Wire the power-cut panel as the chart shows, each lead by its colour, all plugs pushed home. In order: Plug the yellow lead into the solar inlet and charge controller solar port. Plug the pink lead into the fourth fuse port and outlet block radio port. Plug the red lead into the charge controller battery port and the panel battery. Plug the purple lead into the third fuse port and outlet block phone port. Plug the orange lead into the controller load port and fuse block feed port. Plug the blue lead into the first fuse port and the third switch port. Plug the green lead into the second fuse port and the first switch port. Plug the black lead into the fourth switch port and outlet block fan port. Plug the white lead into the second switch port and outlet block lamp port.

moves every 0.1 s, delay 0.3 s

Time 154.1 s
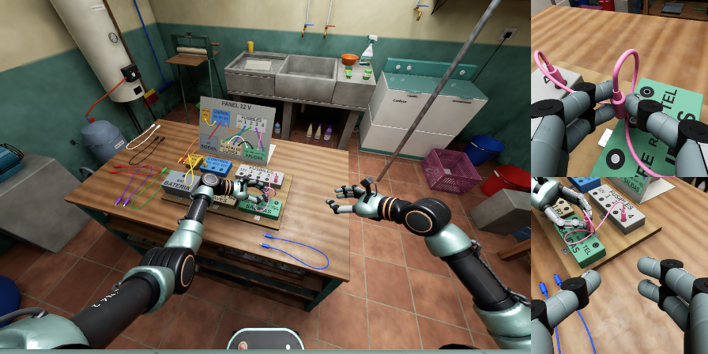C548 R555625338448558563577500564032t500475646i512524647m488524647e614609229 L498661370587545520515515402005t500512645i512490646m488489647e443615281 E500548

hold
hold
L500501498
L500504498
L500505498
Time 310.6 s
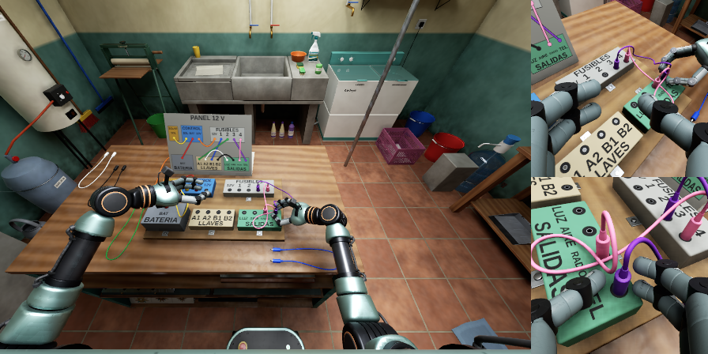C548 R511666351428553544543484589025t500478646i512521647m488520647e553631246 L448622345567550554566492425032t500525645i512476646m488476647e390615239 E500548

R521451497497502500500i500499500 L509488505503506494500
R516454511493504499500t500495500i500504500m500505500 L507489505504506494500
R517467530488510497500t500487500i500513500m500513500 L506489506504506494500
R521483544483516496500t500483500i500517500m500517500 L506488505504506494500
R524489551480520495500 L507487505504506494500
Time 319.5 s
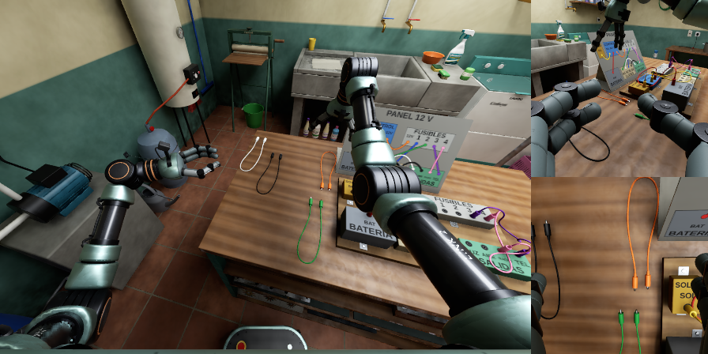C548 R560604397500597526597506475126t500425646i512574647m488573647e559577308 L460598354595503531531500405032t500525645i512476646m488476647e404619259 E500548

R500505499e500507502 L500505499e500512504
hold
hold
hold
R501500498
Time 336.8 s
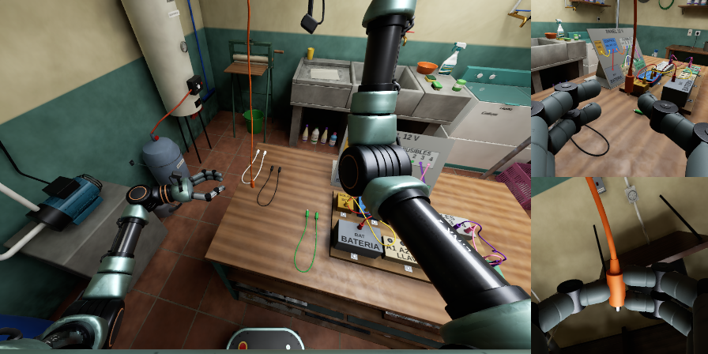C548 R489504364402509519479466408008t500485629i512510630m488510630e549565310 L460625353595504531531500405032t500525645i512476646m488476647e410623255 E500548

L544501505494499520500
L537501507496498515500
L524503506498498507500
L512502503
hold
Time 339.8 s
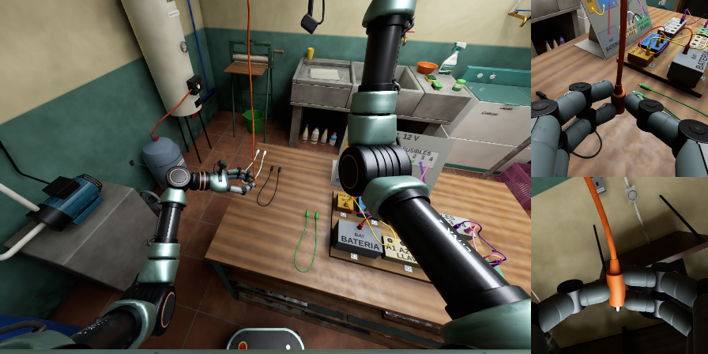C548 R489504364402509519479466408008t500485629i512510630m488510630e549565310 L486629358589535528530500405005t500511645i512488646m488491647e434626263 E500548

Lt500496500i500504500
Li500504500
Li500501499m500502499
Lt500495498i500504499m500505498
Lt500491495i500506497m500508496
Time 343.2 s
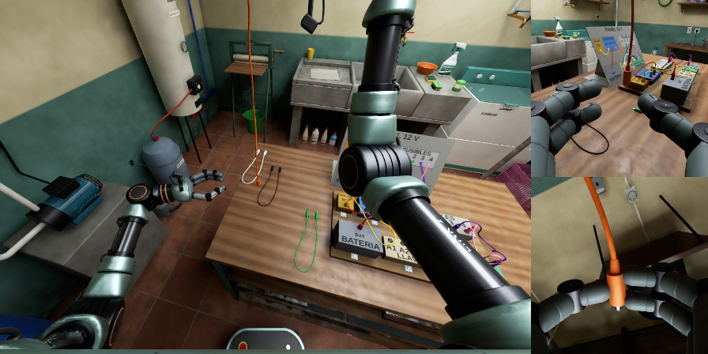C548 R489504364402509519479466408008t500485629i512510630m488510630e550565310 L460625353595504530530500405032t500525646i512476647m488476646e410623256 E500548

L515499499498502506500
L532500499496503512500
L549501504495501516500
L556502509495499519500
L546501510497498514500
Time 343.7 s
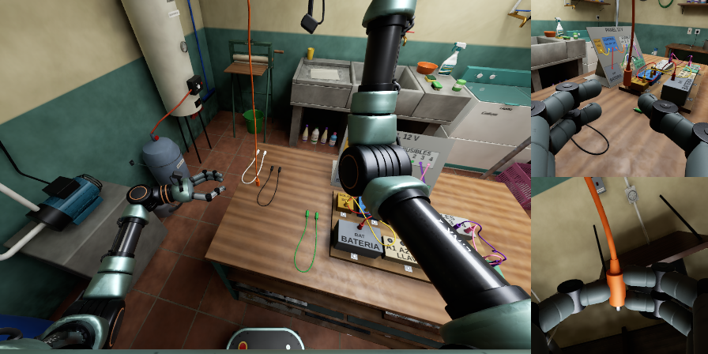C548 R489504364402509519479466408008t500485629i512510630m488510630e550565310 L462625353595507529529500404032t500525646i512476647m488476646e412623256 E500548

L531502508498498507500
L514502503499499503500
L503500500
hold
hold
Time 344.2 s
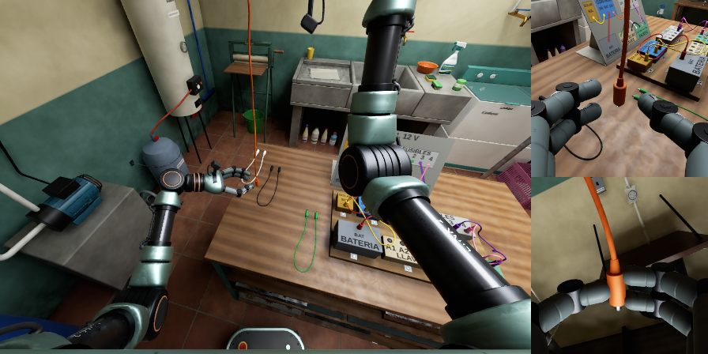C548 R489504364402508519479466408008t500485629i512510630m488510630e548565310 L484627357591531529530500405032t500525646i512476647m488476646e431626262 E500548

hold
hold
Rm500489494
hold
hold
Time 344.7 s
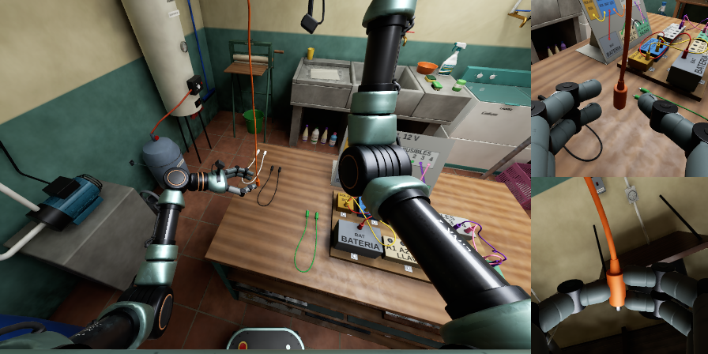C548 R489504364402509519479466408008t500485629i512510630m488510630e549565310 L486627357590532529530500405032t500525646i512476647m488476646e433626263 E500548

hold
hold
L509502502500500499500t500498500i500502500m500501500
L516505504t500497499i500502499
L513503503t500493498i500505499m500504499
Lt500495500i500505500m500504500
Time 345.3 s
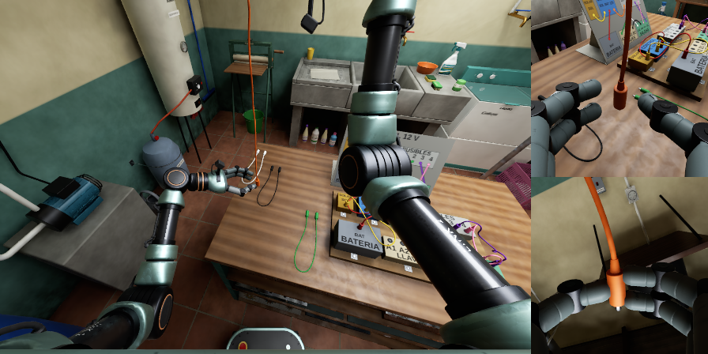C548 R489504364402509519479466408008t500485629i512510630m488510630e549565310 L486628358590532529530501405032t500525646i512476647m488476646e433626263 E500548

L501499499m500504500
Lt500497501i500504501m500503501
Lt500496500i500505500m500504500
Lt500495500i500505500m500504500
Lt500495500i500506500m500505500
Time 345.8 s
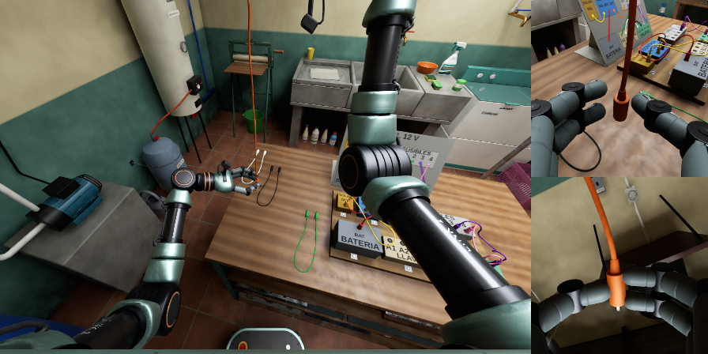C548 R489504364402509519479466408008t500485629i512510630m488510630e549565310 L490629359590531529530500405021t500519645i512482647m488481646e437626264 E500548

Lt500495500i500505500m500505500
Lt500495500i500505500m500505500
Lt500501500i500503500m500505500
Lt500497499i500503499m500502499
Lt500492496i500506497m500505497
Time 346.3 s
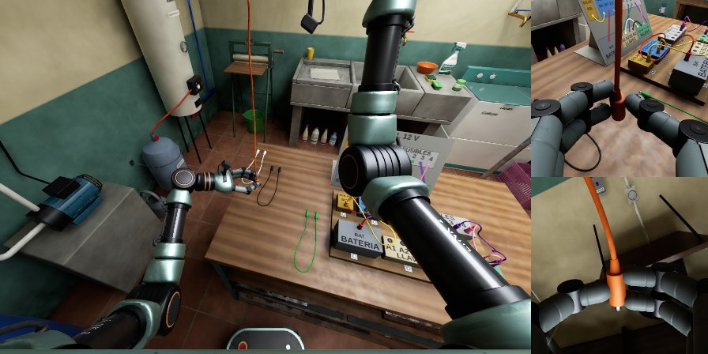C548 R489504364402509519479466408008t500485629i512510630m488510630e549565310 L490629359590531529530500405009t500513646i512488647m488486647e437626263 E500548

Lt500487494i500508496m500506496
Lt500488495m500507497
hold
Li500508497m500508498
hold
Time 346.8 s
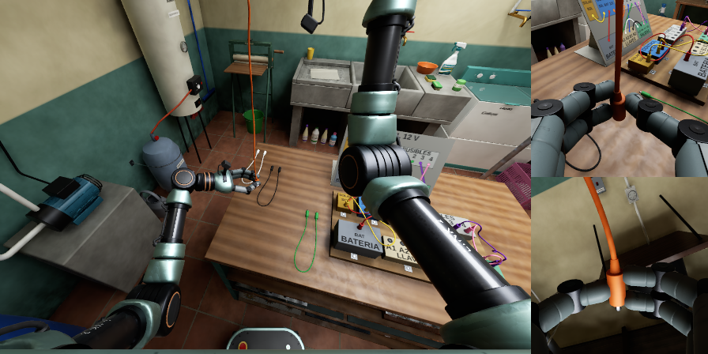C548 R489504364402509519479466408008t500485629i512510630m488510630e549565310 L490629359590531529530500405006t500512645i512490646m488487646e437626264 E500548

hold
R510511502496501501500 L496487501
R521524507491503503500 L492474504499501500500
R531538512486504504500 L490463507
R536547513482505505500 L489456508498501500500
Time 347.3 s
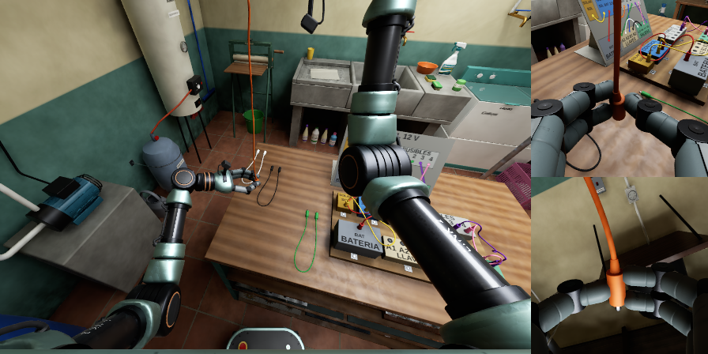C548 R490504364402508519479465408008t500485629i512510630m488510630e549565310 L490629359590531529530500405006t500512645i512490646m488487647e437626264 E500548

R536553511479505505500 L490451507
R532553507478505505500 L492451506498500501500
R529556503475505505500 L493449504
R525558500474505505500 L494449503498500501500
R522561499472504506500 L496448503
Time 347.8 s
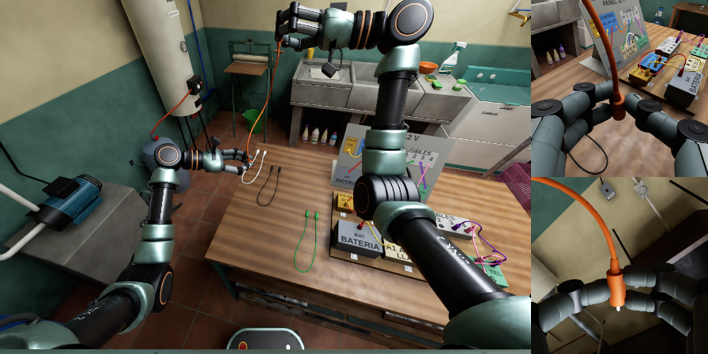C548 R506527370403507525476437426008t500485629i512510630m488510630e560582305 L484607363591532527529498404006t500511645i512490646m488487647e431621272 E500548

R520561498470504506500 L499448502499500501500
R517561496467504506500 L502449501498499501500
R513563494465505507500 L504448500
R508560492465505508500 L506450499499499501500
R505559492465505508500 L507450497
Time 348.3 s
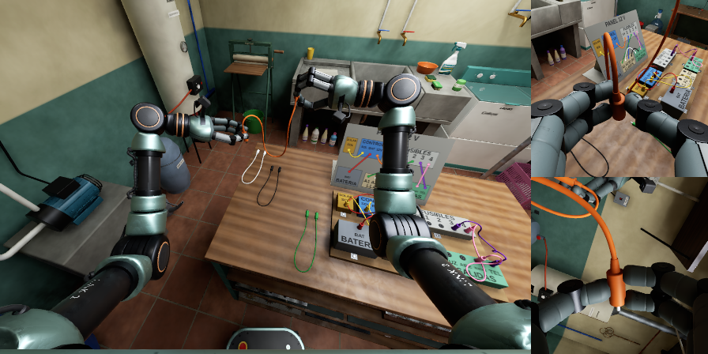C548 R519560371405511529480407469008t500485629i512510630m488510630e572601293 L482581365590535526530495405006t500511645i512490646m488487647e429611286 E500548

R501556492465505508500 L510451496499499501500
R498555491464505508500 L512451496499499501500
R495554490464505509500 L514451494
R492553490464505509500 L516452492500499501500
R489550489465505509500 L518454490
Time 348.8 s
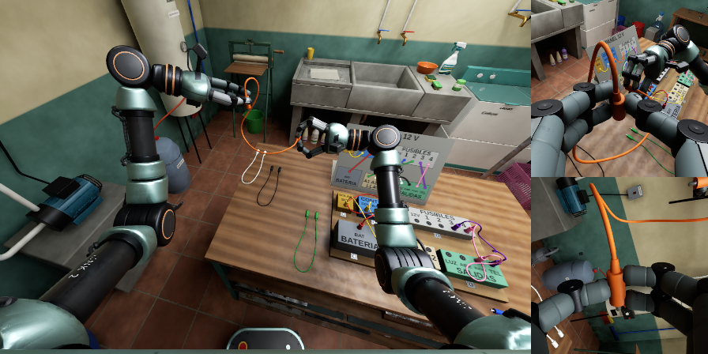C548 R522592368405515529495406534008t500485629i512510630m488510630e575614279 L486554365589538527531493405006t500511645i512490646m488487647e433596299 E500548

R487547488466505508500 L519456489500500501500
R488538490472504506500 L516465490
R490526492481502505500 L512476492500500501500
R494513496490501502500 L506488495
hold
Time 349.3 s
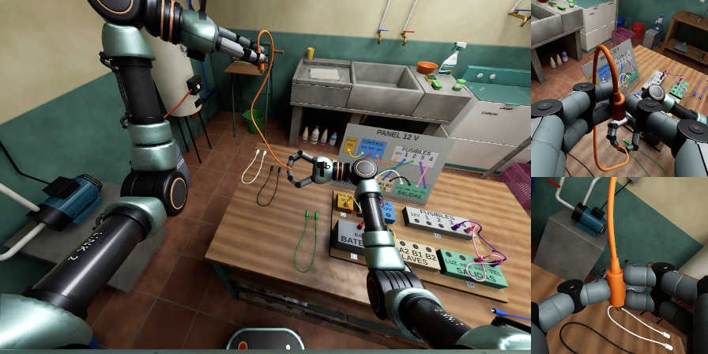C548 R517620363405518527514447584008t500485629i512510630m488510630e570622269 L496530361588539527532494406006t500511645i512490646m488487647e443579307 E500548

L499499499
hold
R500498498
hold
L499499498
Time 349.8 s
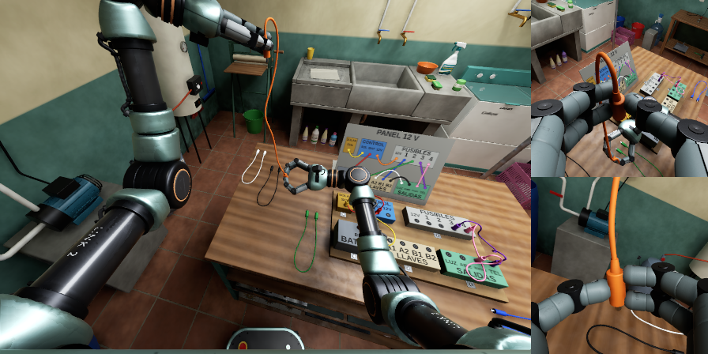C548 R515625362405518526516459590008t500485629i512510630m488510630e567623267 L498526360587540527532494406006t500511645i512490646m488487647e446574309 E500548

R500499499
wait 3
Rt500508497i500492497m500492497
Rt500498508i500506509m500505509
Rt500472519i500534519m500533519
Rt500449516i500546518m500546518
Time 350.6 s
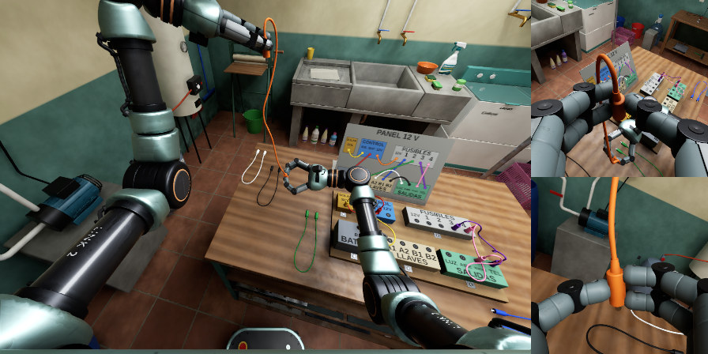C548 R515625362405518526516458589008t500485629i512510630m488510630e567623267 L498526360587540527532494406006t500511645i512490646m488487647e446574309 E500548

Rt500449509i500555508m500554508
Rt500464499i500539498m500540498
Rt500483497m500523496
Rt500492498
Ri500503499
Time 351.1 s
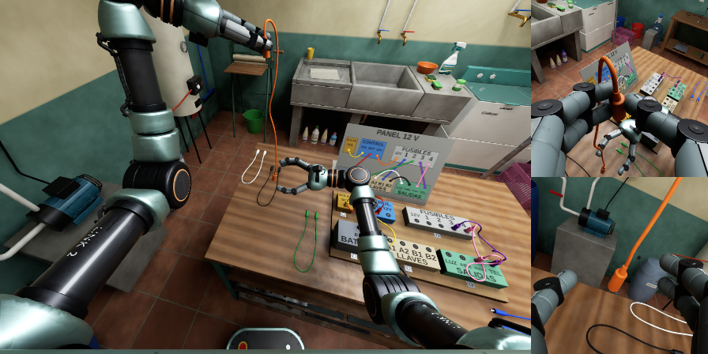C548 R515625362405518526516458589105t500437648i512559650m488559650e567623267 L498526360587540527532494406006t500511645i512490646m488487647e446574309 E500548

R504499497498501502500t500510500i500493500m500493500
R512500494495502505500t500512500i500488500m500488500
R522500491491503507500t500511500i500488500
R530500488487504509500t500508499i500489499m500490499
R535499485484504511500t500506499i500489499m500490499
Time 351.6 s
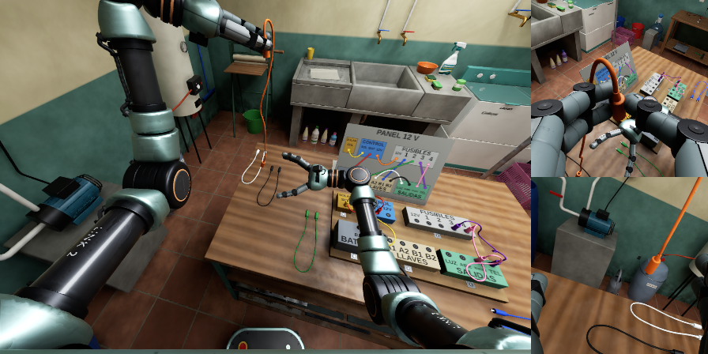C548 R516625361405517526518461590122t500431646i512570647m488570647e570624265 L498526360587540527532494406006t500511645i512490646m488487647e446574309 E500548

R536498484483504512500t500506500i500488500m500489500
R531497486485504511500t500505500i500487500m500489500
R522497489489503509500t500506500i500487500m500488500
R514497493493501506500t500507500i500488500m500489500
Rt500508500i500488500m500488500
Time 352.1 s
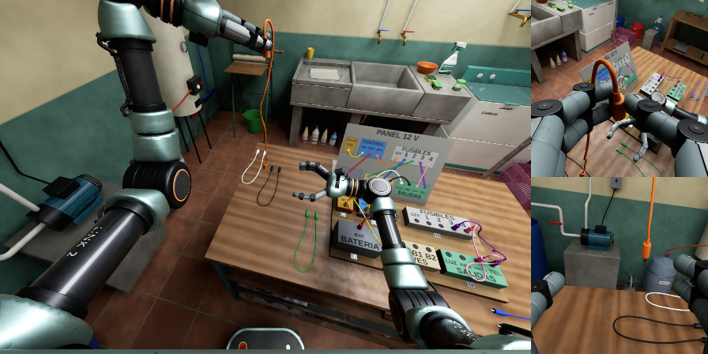C548 R531624355405508530528486595094t500442646i512553646m488554647e581624258 L498526360587540527532494406006t500511645i512490646m488487647e446574309 E500548

R500499498t500509500i500488500m500488500
R498499498500500500500t500509500i500488500m500488500
Rt500509500i500489500m500488500
Rt500509500i500495500m500489500
R500498499t500512500i500495500m500495500
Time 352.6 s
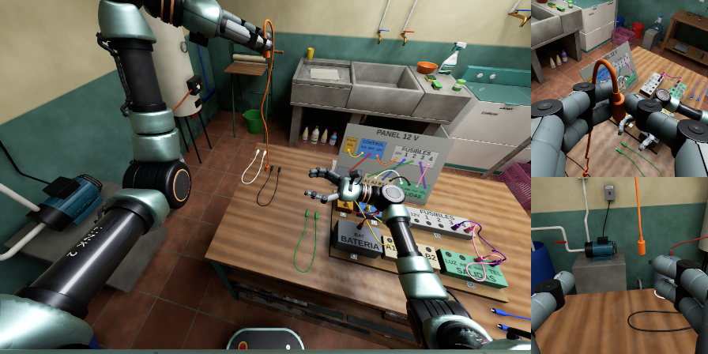C548 R538624353405503531531500595067t500452646i512535646m488538647e587623254 L498526360587540527532494406006t500511645i512490646m488487647e446574309 E500548

Rt500512500m500496500
R499498500t500512500
Rt500505499i500495499m500494499
Rt500503500i500499500m500499500
R499499499t500502500
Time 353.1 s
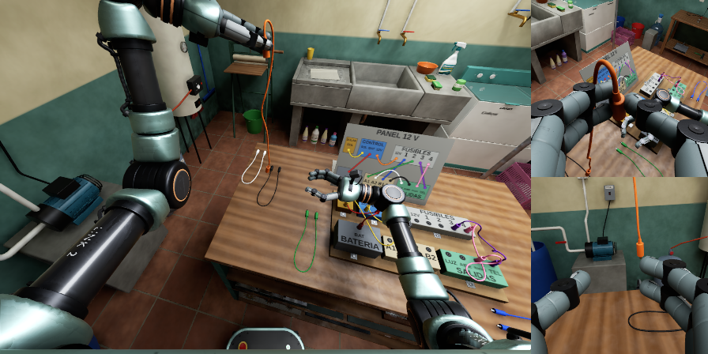C548 R538623353405503531531500595041t500467646i512525646m488526647e587623254 L498526360587540527532494406006t500511645i512490646m488487647e446574309 E500548

hold
Ri500502500
Ri500501500
hold
hold
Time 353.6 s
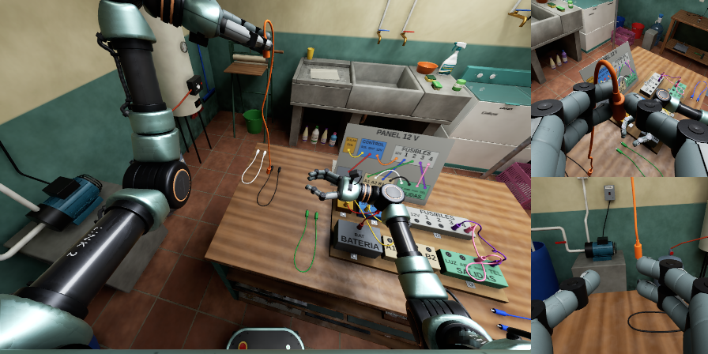C548 R538623353405503531531500595032t500474646i512523646m488523647e586623255 L498526360587540527532494406006t500511645i512490646m488487647e446574309 E500548

hold
hold
hold
hold
hold
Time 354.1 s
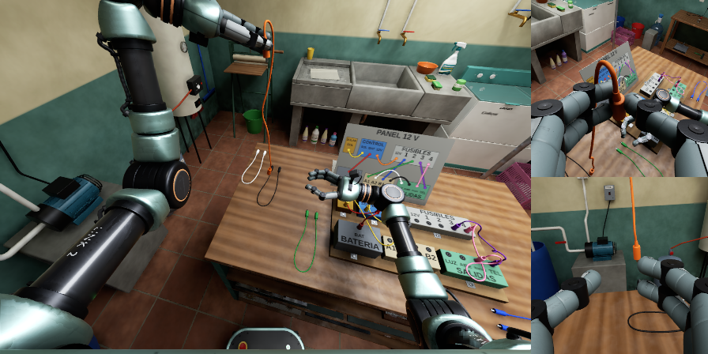C548 R538623353405503531531500595032t500475646i512524646m488524647e586623255 L498526360587540527532494406006t500511645i512490646m488487647e446574309 E500548

hold
hold
hold
hold
hold
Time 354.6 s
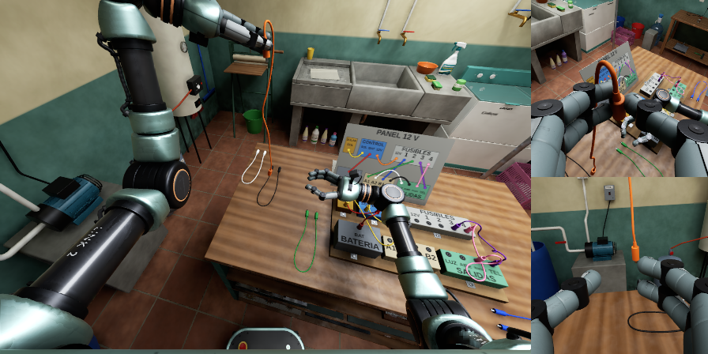C548 R538623353405503531531500595032t500475646i512524646m488524647e586623255 L498526360587540527532494406006t500511645i512490646m488487647e446574309 E500548

hold
hold
hold
hold
hold
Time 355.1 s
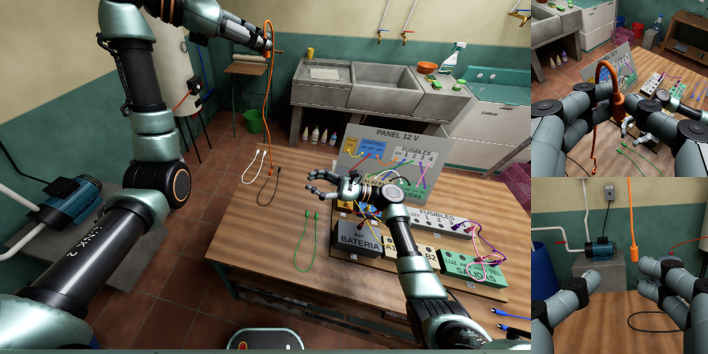C548 R538623353405503531531500595032t500475646i512524646m488524647e586623255 L498526360587540527532494406006t500511645i512490646m488487647e446574309 E500548

hold
hold
hold
R490501506500500497500
R480504513501501494500
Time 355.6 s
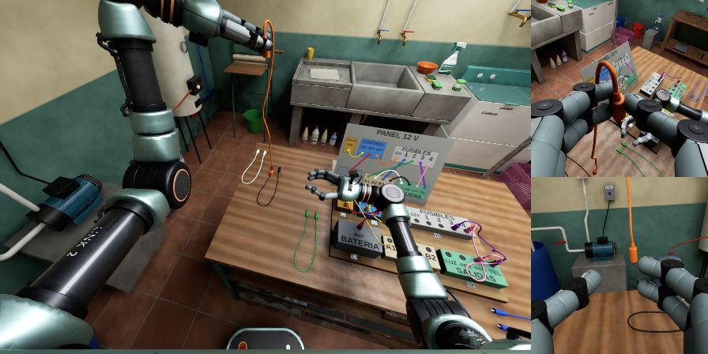C548 R538623353405503531531500595032t500475646i512524646m488524647e586623255 L498526360587540527532494406006t500511645i512490646m488487647e446574309 E500548

R469505520501501493500
R463506523501501492500
R459505523501500492500
R460504520501500492500
R467502514
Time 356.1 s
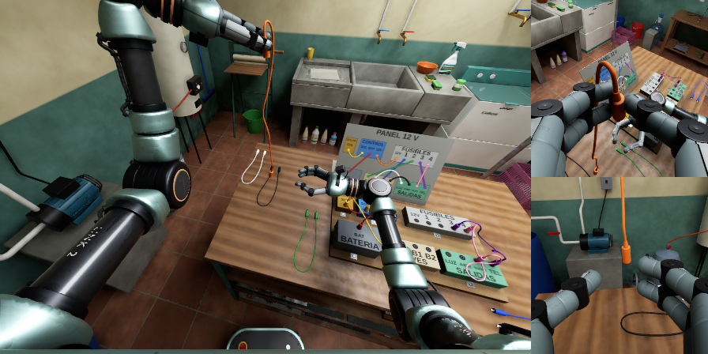C548 R528626360406510532532497595032t500475646i512524646m488524647e579624260 L498526360587540527532494406006t500511645i512490646m488487647e445574309 E500548

R477501507500500497500
R488500502
R496499500
hold
hold
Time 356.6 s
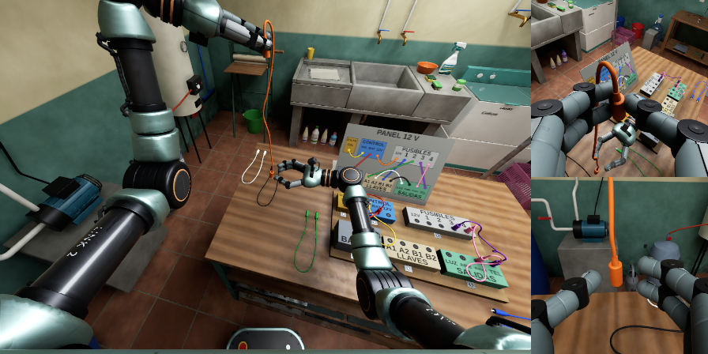C548 R511628368407519532531493595032t500475646i512524646m488524647e563622269 L498526360587540527532494406006t500511645i512490646m488487647e446574309 E500548

hold
hold
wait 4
R491501500499501499500t500501500m500499500
R484503501498501498500t500504499i500498500m500497499
R487502500498501498500t500504500i500497500m500496500
